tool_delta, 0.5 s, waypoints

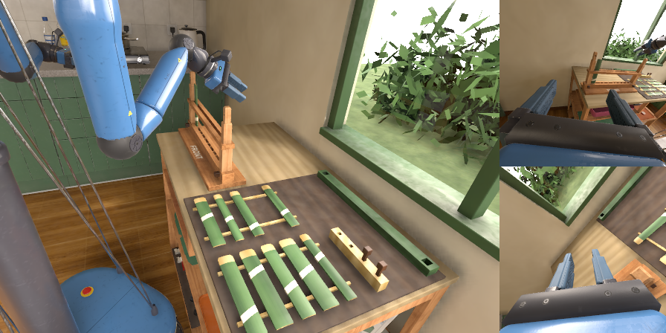R -8 277 918, 76 59 27, -5 47 -88, 36. L -646 295 1277, 98 14 10, 11 0 -99, 94. Base. Camera 589, 4 52 86, 100 -7 0

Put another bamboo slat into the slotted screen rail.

R601658536469493526500 L500500500 B500500500
